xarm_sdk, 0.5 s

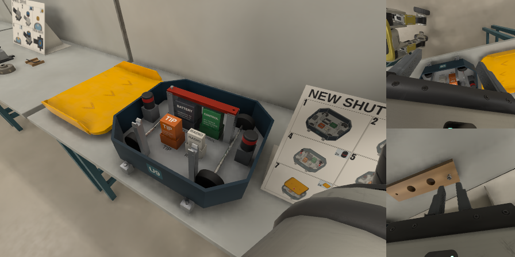R 104 -709 76, -4 19 -98, -99 -15 1, 22. L 380 150 405, 0 0 -100, 100 0 0, 110. Base. Head -32 45. Camera 109 -43 487, 60 -37 -71, -53 -85 0
right.set_servo_cartesian([104.1, -709.0, 76.0, 179.6, 11.1, -81.2])
right.set_gripper_position(172)
left.set_servo_cartesian([380.3, 150.4, 405.3, 179.8, 0.2, 90.0])
left.set_gripper_position(850)
base.move(0.0, 0.0, 0.0)
head.move(-31.9, 44.9)

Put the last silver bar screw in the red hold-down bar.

right.set_servo_cartesian([104.6, -709.7, 40.5, 179.6, 11.0, -81.1])
left.set_servo_cartesian([380.4, 150.3, 405.2, 179.8, 0.1, 90.0])
base.move(0.0, 0.1, 0.0)
head.move(-31.8, 44.9)
